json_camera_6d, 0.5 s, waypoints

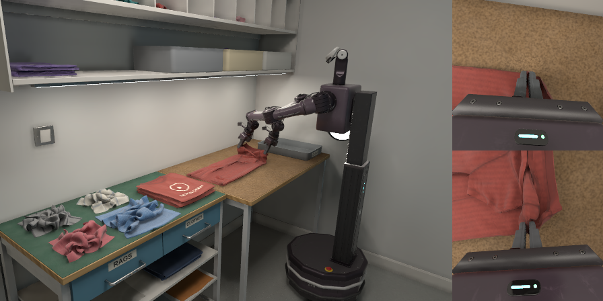R 272 13 2300, -33 83 45, 57 -21 80, 6. L 96 -31 2426, -44 74 51, 57 -21 79, 4. Base. Camera 1517, 3 -96 -28
{"right": {"position": [0.272, 0.013, 2.300], "rotation": [-0.753, -0.522, 0.400, 0.567, -0.208, 0.797], "gripper": 0.006}, "left": {"position": [0.096, -0.031, 2.426], "rotation": [-0.694, -0.641, 0.329, 0.570, -0.209, 0.795], "gripper": 0.004}, "base": [0.000, 0.000, 0.000]}

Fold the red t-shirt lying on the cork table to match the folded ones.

{"right": {"position": [0.265, 0.011, 2.289], "rotation": [-0.750, -0.528, 0.397, 0.567, -0.206, 0.797], "gripper": 0.007}, "left": {"position": [0.089, -0.033, 2.415], "rotation": [-0.699, -0.638, 0.324, 0.563, -0.212, 0.799], "gripper": 0.007}, "base": [0.000, 0.000, 0.001]}
